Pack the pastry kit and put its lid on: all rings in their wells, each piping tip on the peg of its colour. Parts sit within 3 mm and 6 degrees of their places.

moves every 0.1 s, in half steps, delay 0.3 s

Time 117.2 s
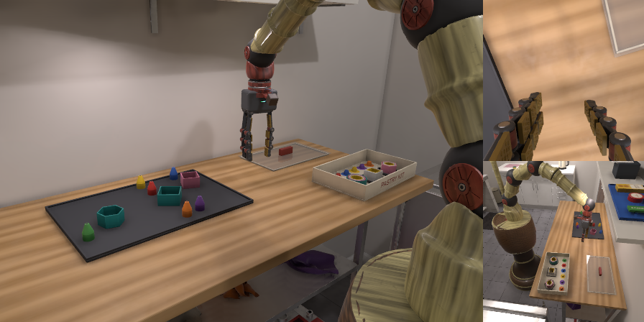C520 R511588516501600500591499543054e549472429

R400508476501508501500
R405508477501508501500
R416510480500506503500
R430514484500506503500
R445516485
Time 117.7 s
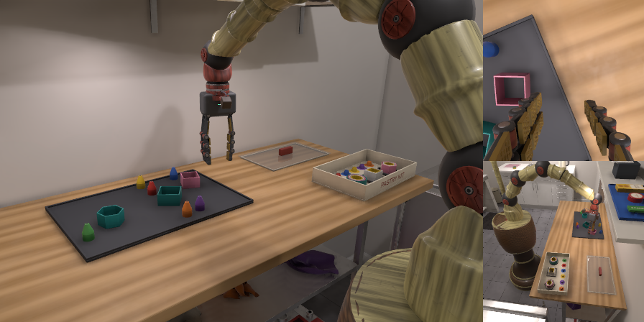C520 R486590511501600500593499537054e535477428

R459514489501504501500
R475510491
R486506494
hold
hold
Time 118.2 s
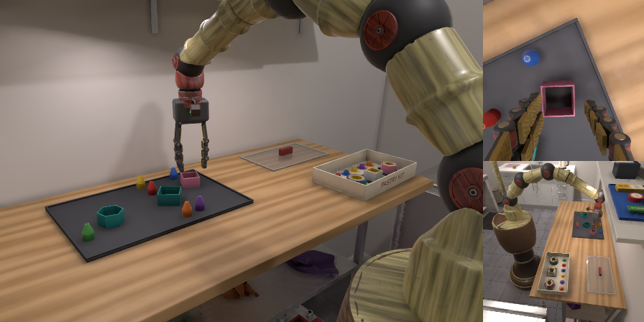C520 R467594507501600500595499532054e525485428

hold
hold
R502506496
R502516496500502500500
R500524497
R501524499
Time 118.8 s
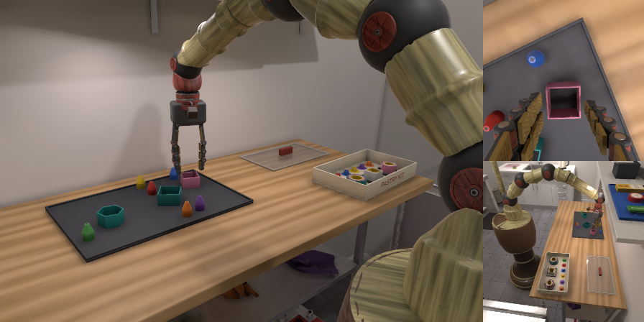C520 R465595507500600500595500531054e524486428

R503520497
R502512496500500500483
R500506497
R500502497
hold
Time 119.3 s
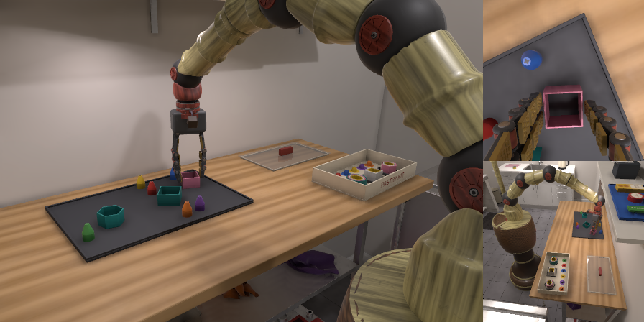C520 R466602507500600500595500530054e523489429

hold
hold
hold
hold
hold
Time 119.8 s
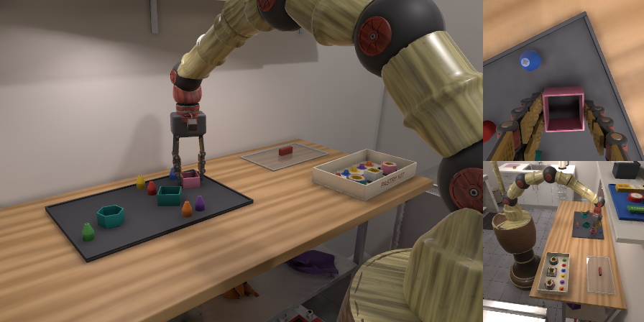C520 R465603507500600500595500530048e523490430

R502476496
R503454497
R510428499501498501500
R526418498500496500500
R558426503500494500500
